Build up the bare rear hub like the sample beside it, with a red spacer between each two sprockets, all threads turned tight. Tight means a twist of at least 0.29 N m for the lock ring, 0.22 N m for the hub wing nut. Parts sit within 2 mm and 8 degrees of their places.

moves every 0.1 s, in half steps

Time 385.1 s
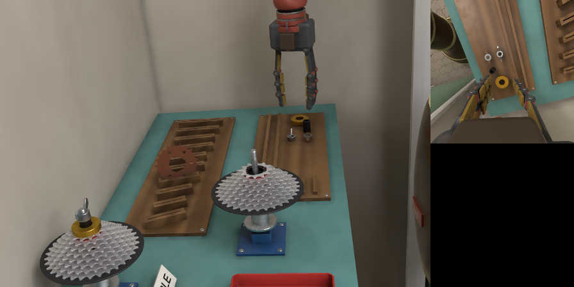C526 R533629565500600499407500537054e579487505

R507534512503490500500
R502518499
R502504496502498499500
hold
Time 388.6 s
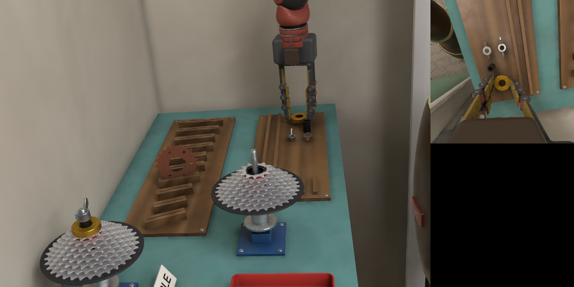C526 R534636566500600501405500532040e577492508

R495440474500484500500
R489432451500472500500
R481440427500468500500
R475454409497466500500
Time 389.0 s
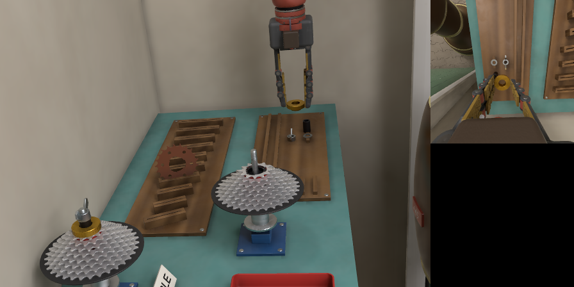C526 R531623554500600502401500512040e580483498

R473460403497464500500
R474460405497464500500
R474460405497466500500
R473460403497466500500e513478448
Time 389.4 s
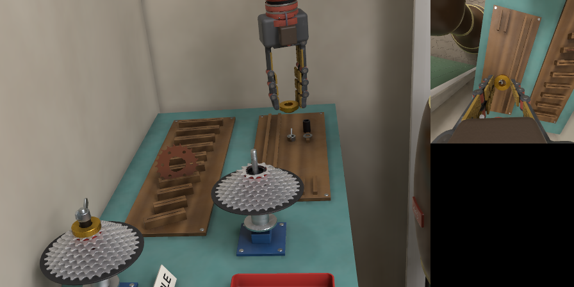C526 R525615533500600501401500486040e583475485

R473460403497464500500e517480450
R474460402497464500500e518482454
R473458403498466501500
R474460405497466500500
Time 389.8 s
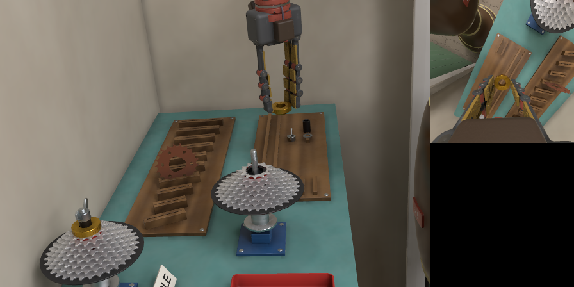C526 R519608515500600502407501463039e588471473

R474460405497466500500
R471460404496464501500
R474460405496464501500
R472460406497466500500
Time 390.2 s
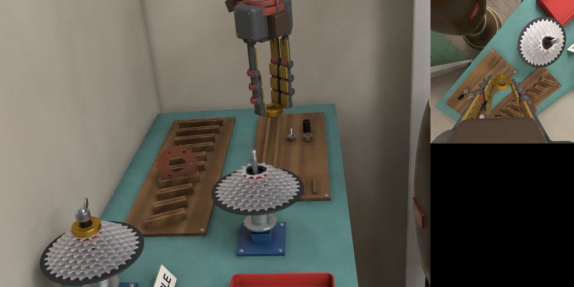C526 R512599491500600501422501438039e592467466

R472458406497466500500
R472460406497464500500
R474460405497464500500e500496483
R474468405497466500500e494500485
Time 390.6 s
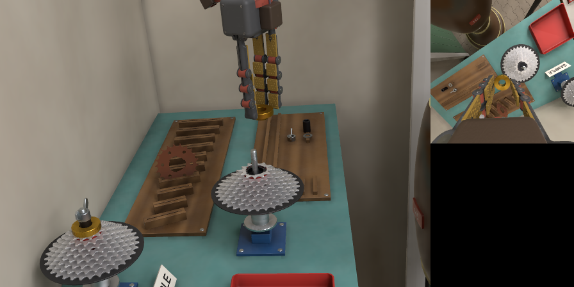C526 R506591470500600502441502419039e594465461

R472492409497466500500e476504485
R475520416497466500500e462512486
R484552445496472501500
R494568475496478501500
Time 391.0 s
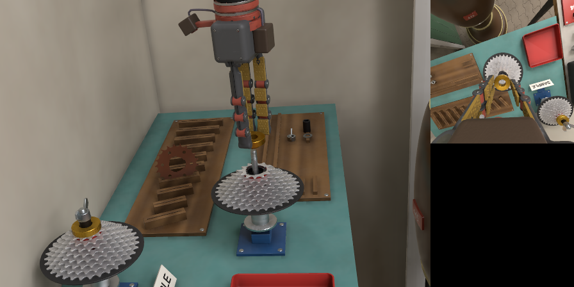C526 R501597455501600501461501408039e587467458

R501560494
R503544500
R504522502
hold
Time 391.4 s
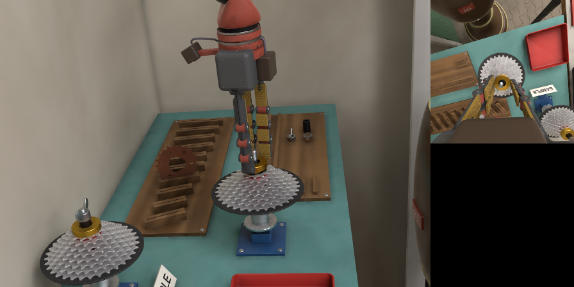C526 R501606455500600500463500407039e582470458

hold
hold
R501498502
hold
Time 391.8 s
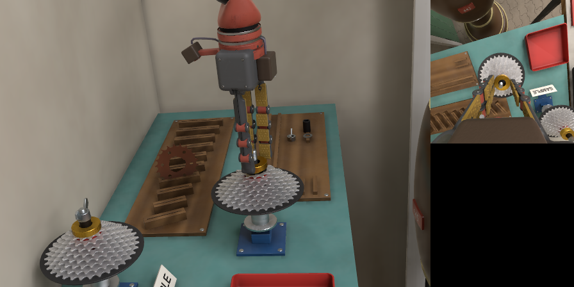C526 R501606455500600500463500407039e582470458

R501498504
hold
hold
R502496503
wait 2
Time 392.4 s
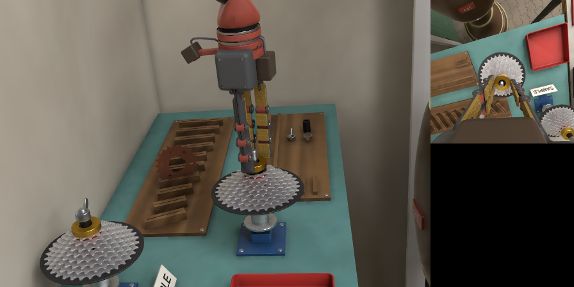C526 R501606455500600500463500407039e582470458

hold
hold
hold
hold
hold
hold
R504496502
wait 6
R503498500
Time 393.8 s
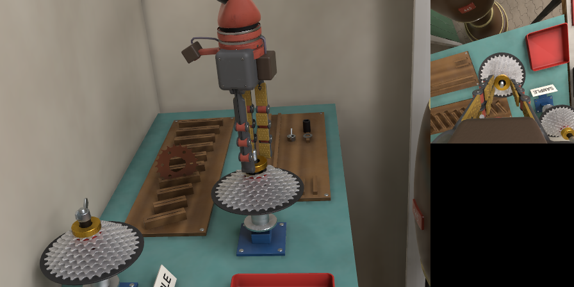C526 R501606455500600500463500407039e582470458

R504500502
R505502504
R502504503
R501504502
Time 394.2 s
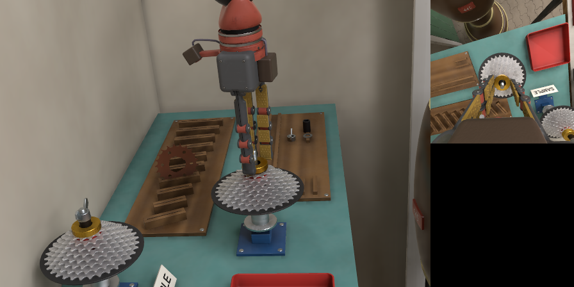C526 R502607455500600500463500407040e582471458

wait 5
R501498502
hold
hold
hold
R501496502
hold
hold
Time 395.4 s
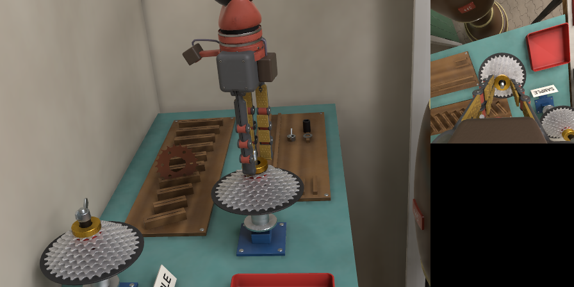C526 R502607455500600500463500407039e582471458

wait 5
R501496502500500500510
R501496502500500500506
hold
hold
hold
R504498502
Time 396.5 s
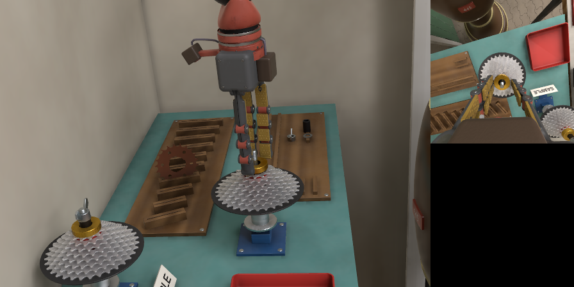C526 R501606455500600500463500407046e582471458

R502500503
R477504512
R451508521
R466508511
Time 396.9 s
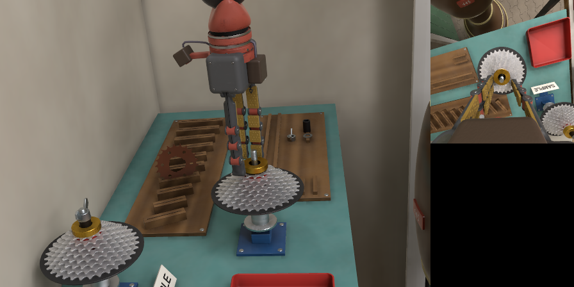C526 R496608458501600500463500407046e576472459

R503502490501500502500
R552494473
R588494464
R577494473
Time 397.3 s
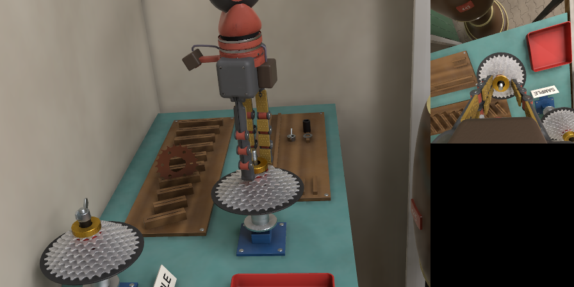C526 R504608454500600501464501407047e584470457

R544496489
R509500508
R487500522
R454498532
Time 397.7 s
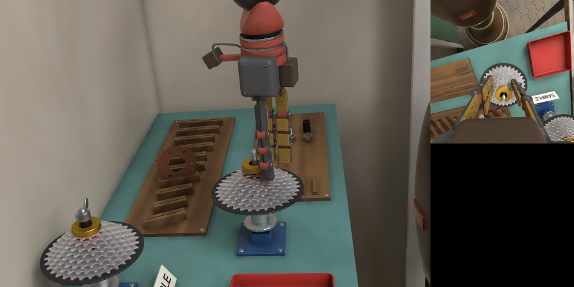C526 R508609454500600501463501407046e586470458

R425496536
R430496527
R460496513
R492494493
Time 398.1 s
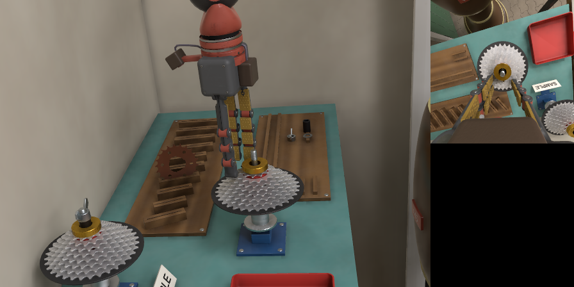C526 R494609459501600500463500407046e575472459

R518494481
R553496471
R582498466e557488493
R572498473e552492496
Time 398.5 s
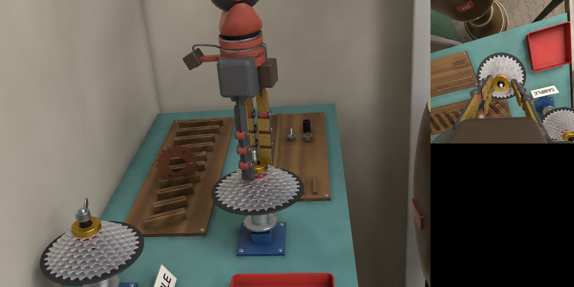C526 R504608454500600501464501407046e583470457

R546496491
R513498508
R488500521
R452498533
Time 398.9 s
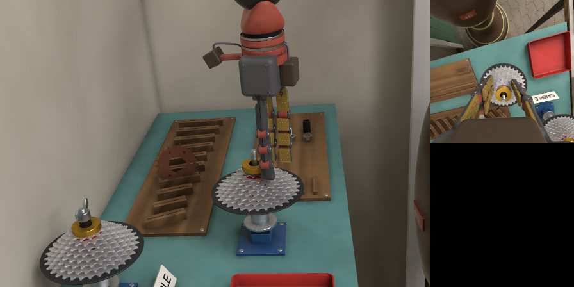C526 R508608454500600501463500407046e586470458

R423496537
R429496528
R460496513
R494494492
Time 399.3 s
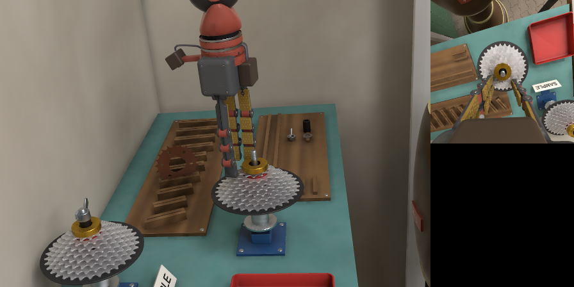C526 R495609459501600500463500407046e575473459

R517494480
R553496471
R582498466
R572498473
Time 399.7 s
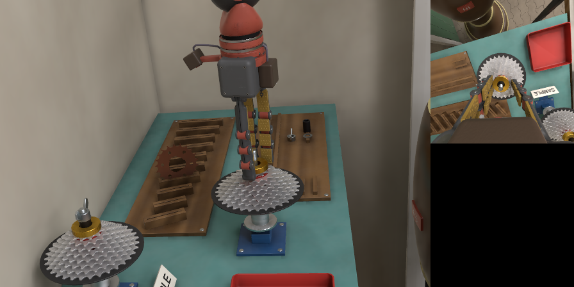C526 R504608454500600501463501407046e583470457

R543496491
R512498509
R490500523
R452498533
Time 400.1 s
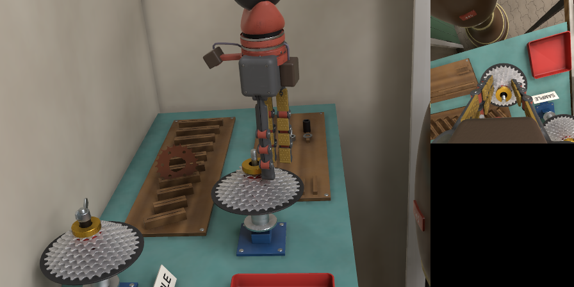C526 R508608454500600501463500407046e586469458

R422496536
R428496527
R460496513
R494496492
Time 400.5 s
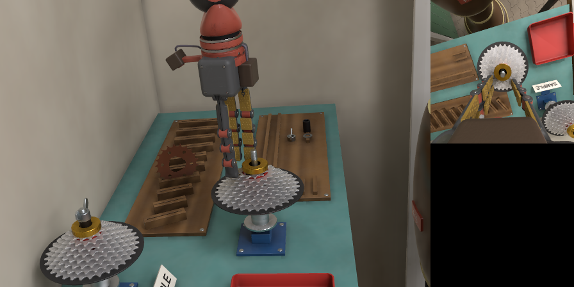C526 R494609459501600500463500407046e575472459

R517494480
R553496471
R579496466
R572496473
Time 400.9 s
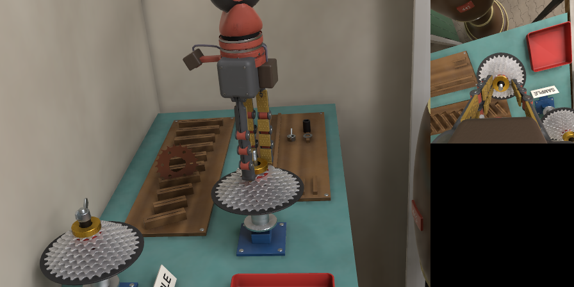C526 R504608454500600501464501407046e583470457

R546496491
R513498508
R488498521
R452498533
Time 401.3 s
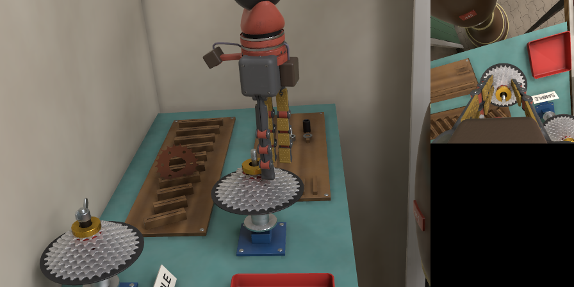C526 R508608454500600501463501407046e585469458

R423498537
R430498527
R460498513
R486494501
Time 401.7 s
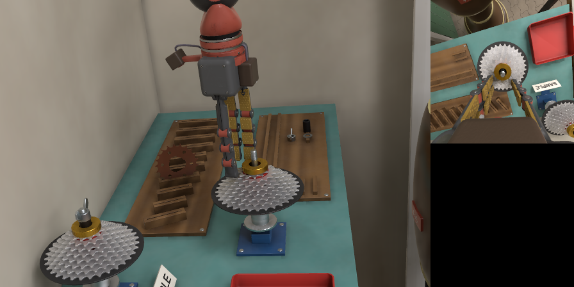C526 R495609459501600500463500407046e575472459

R500494497
hold
hold
hold
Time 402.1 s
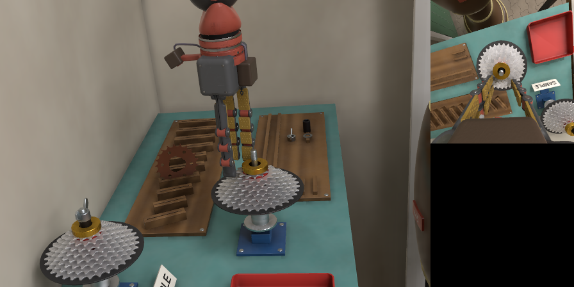C526 R494608458500600501463501407046e574472459

hold
hold
R502496503
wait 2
R501498502
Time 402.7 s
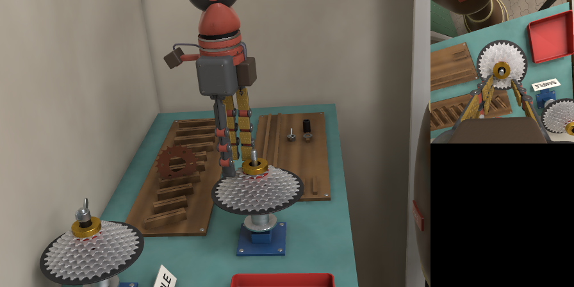C526 R494608459500600501463501407046e574472459

hold
R506498498e487492500
R512496489
R532496479
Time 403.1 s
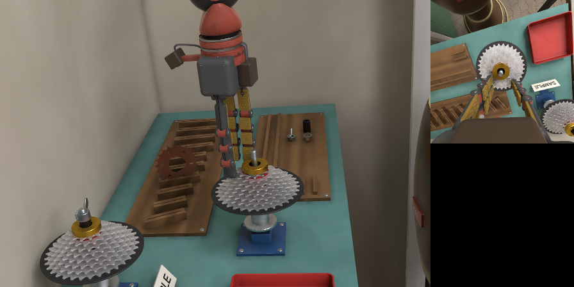C526 R494608457500600501463500407046e574470458

R572500469
R585498467
R563496481
R530496500
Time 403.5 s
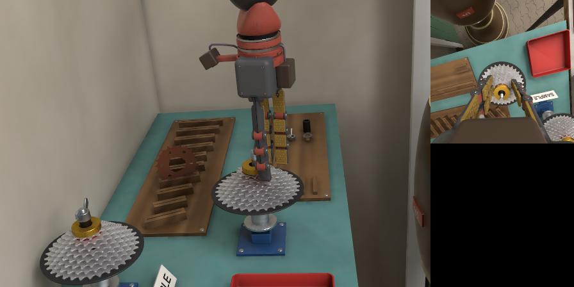C526 R509608452499600501463501407046e585467457

R500498517
R470498527
R434498535
R424496532
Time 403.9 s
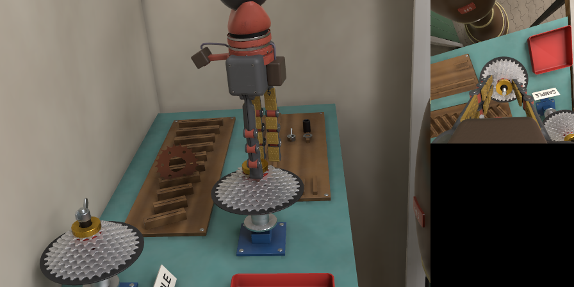C526 R502608456500600500464500407047e579469458

R446496521
R477496502
R505494486
R534494475
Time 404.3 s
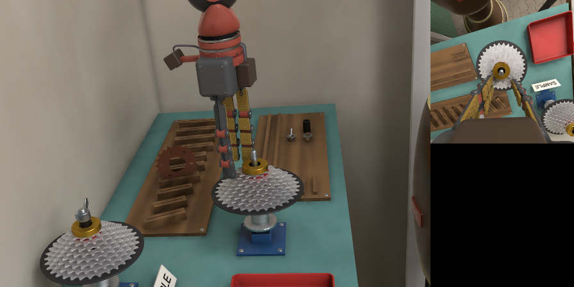C526 R494609458501600500463500407046e574470458

R570496467
R582498469
R561496482
R527496500
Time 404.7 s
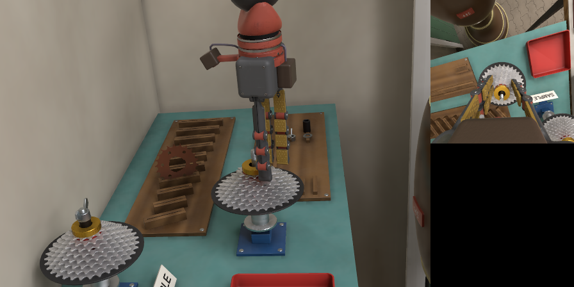C526 R509608452499600501463501407046e584467457

R499498516
R470500527
R435498536
R424496532
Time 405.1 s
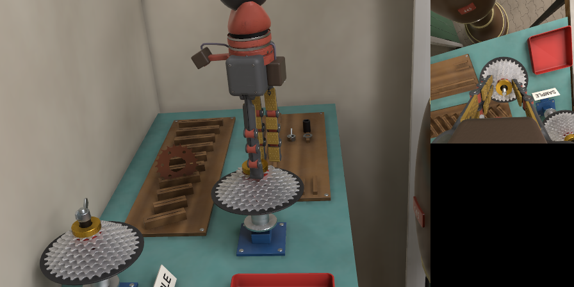C526 R505608455500600500464500407048e578468458

R444496522
R477496502
R505494486
R534496475
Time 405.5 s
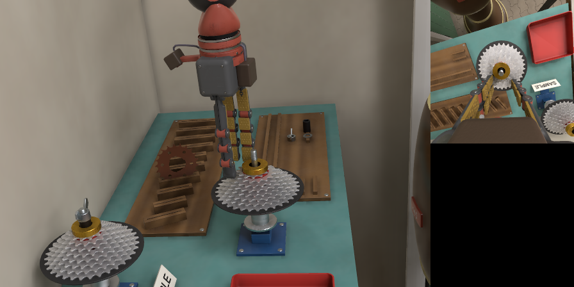C526 R495608458500600500463500407046e573470458

R570496467
R582498469
R560498483
R527498500
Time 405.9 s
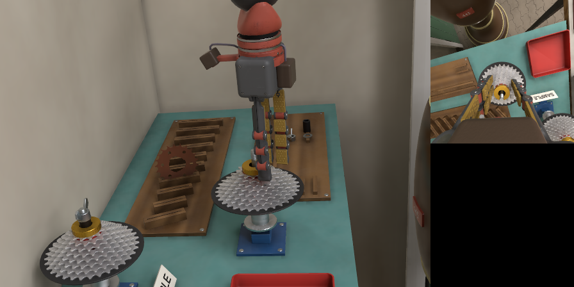C526 R509608452499600501463501407046e584466457

R502498516
R470498527
R434496535
R424498532
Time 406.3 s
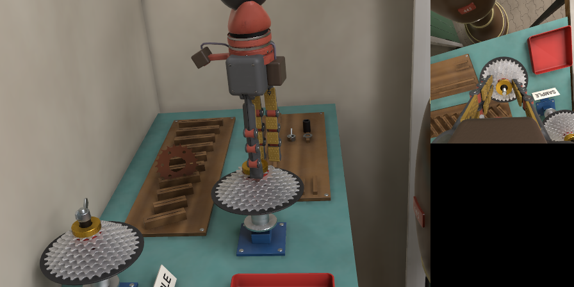C526 R505608455500600500463500407048e578468458

R444498522
R477496502
R505494486
R534494475
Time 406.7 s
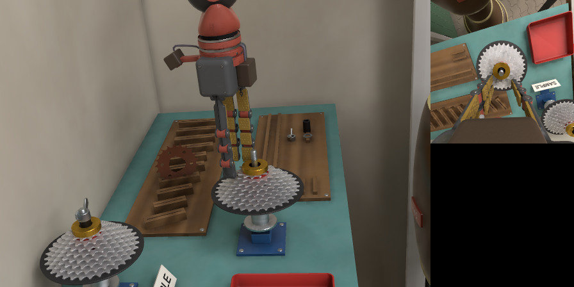C526 R495608458500600500463500407046e573469458

R570496467
R582498469
R560498483
R527498500
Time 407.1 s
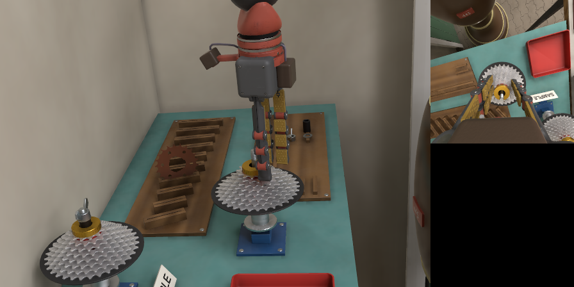C526 R509608452499600501463501407046e584466457

R502498516
R470498527
R434498535
R424498532
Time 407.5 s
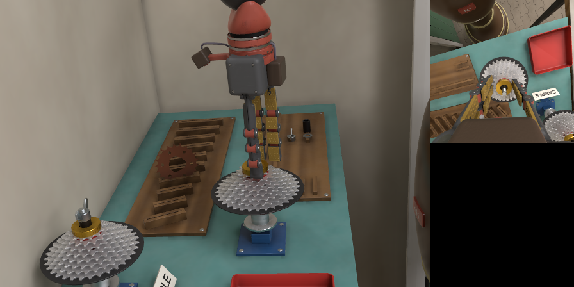C526 R505608455500600500463500407048e578468458

R444498522
R488496501501500502500
R537496483
R555496477
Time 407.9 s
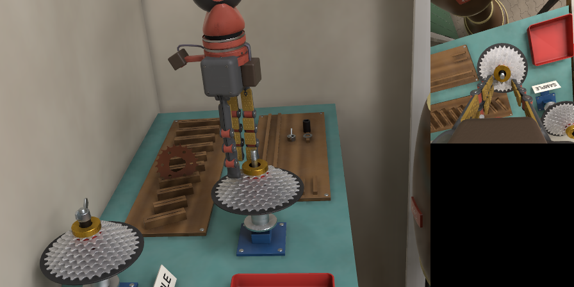C526 R498609457500600500464500407046e575468458

R533496488
R509500498
hold
R498500504499500498460
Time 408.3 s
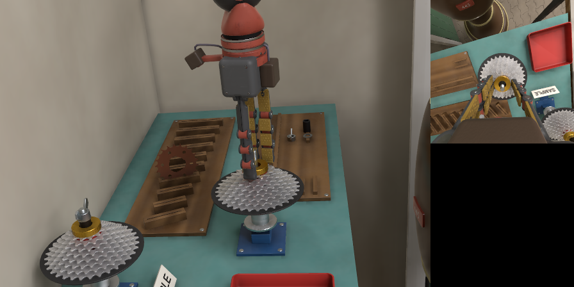C526 R502609455500600501464500407046e578467458

R502496503500500500490
R504496502500500500490
R504498499500500500490
hold
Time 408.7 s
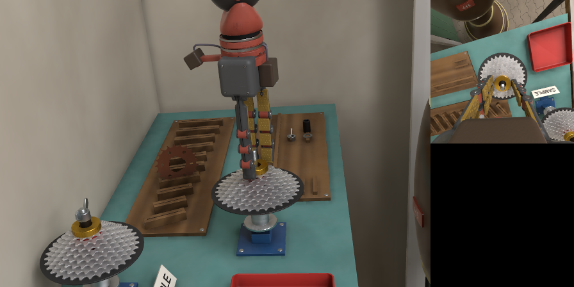C526 R502609455500600500464500407044e578467458

R501498502500500500490
R502498503500500500490
R502498503500500500490
R502498503500500500490
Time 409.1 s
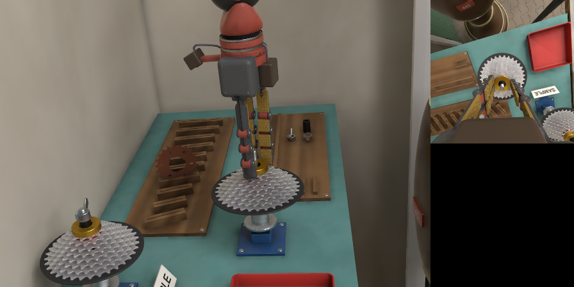C526 R502609455500600500464500407039e578467458

hold
hold
hold
R502498503500544500500
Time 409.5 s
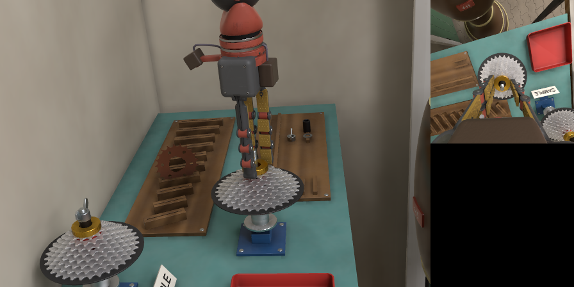C526 R502609455500600500464500407039e578467458

R502498503500590500500
R502498503501606502500
R502498503501608502500
R502498503500608500500
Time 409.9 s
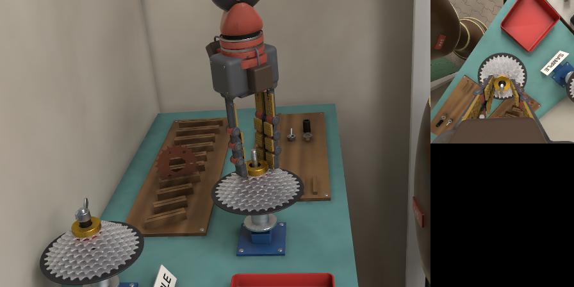C526 R502609455500600500416500446039e578467458

R502498503500606500500
R502498503500606500500
R501498502501608502500
R501498502503608500500
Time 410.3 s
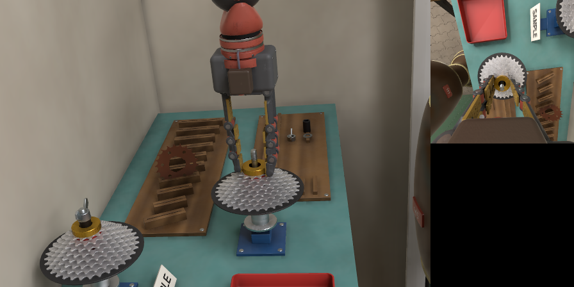C526 R502609455500600500406500534039e577467458

R501498502500606500500
R501496502501606502500
R501496502501606502500
R501498502500608500500
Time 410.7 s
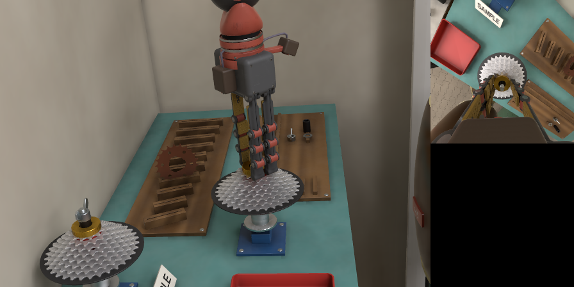C526 R502609455500600500450500587039e577467458

R501498502500608500500
R501498502501608502500
R501498502501602502500
R501498502500578500500
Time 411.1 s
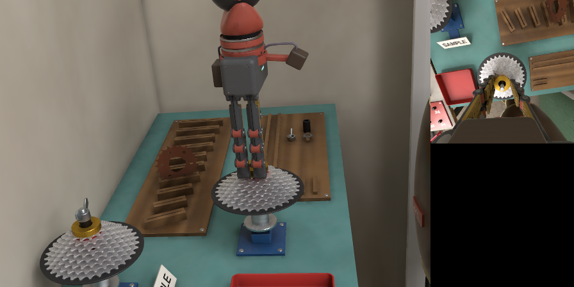C526 R502609455500600500535500594039e577466458

R501498502500552500500
R501498502500480500500
hold
hold
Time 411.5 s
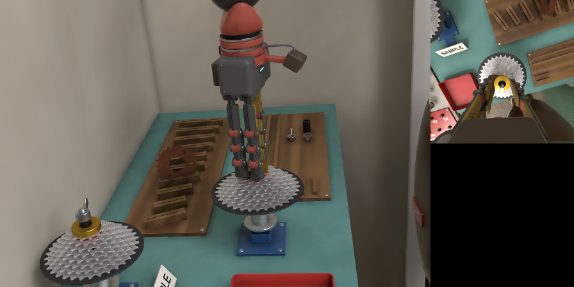C526 R502609455500600500540500592039e576466458

hold
hold
R501498502500530500500
R501498502500564500500
